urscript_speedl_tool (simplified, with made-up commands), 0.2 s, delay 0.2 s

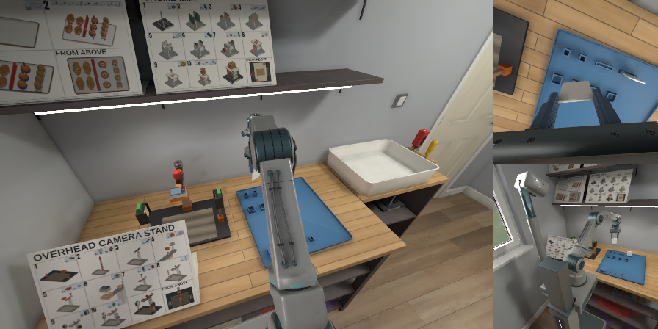R 44 546 725, 0 100 0, 74 -1 68, 49. Base. Camera 775, 0 59 81, 100 0 0

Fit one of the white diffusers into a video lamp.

speedl(in_tool([0.083, -0.223, -0.087, 0.01, -0.01, -1.16]), a=5)
rq_move(165)
set_base([0.000, 0.000, 0.00])
